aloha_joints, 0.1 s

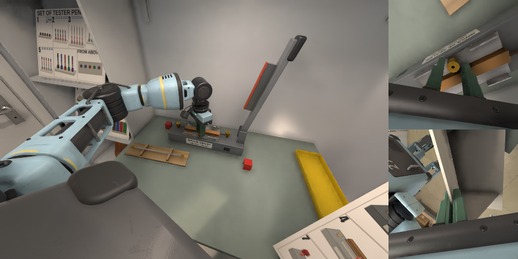R joints 154 65 -110 107 -40 107 -8, 352 -311 281, -41 28 -87, 72 -49 -50, 3. L joints 113 48 -88 86 89 -90 14, 567 311 89, 1 -1 -100, 41 91 -1, 29. Torso joints 425. Base. Head 37 39. Camera 173 51 484, 62 46 -63, 60 -80 0
[1.977, 0.836, -1.538, 1.501, 1.555, -1.568, 0.247, 0.27, 2.694, 1.140, -1.928, 1.865, -0.697, 1.866, -0.140, 0.02, 0.425, 0.000, 0.000, 0.000, 0.641, 0.681]

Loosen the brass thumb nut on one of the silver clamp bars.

[1.964, 0.837, -1.517, 1.502, 1.545, -1.576, -0.238, 0.27, 2.693, 1.138, -1.928, 1.862, -0.692, 1.868, -0.139, 0.00, 0.425, 0.000, 0.000, 0.000, 0.640, 0.680]
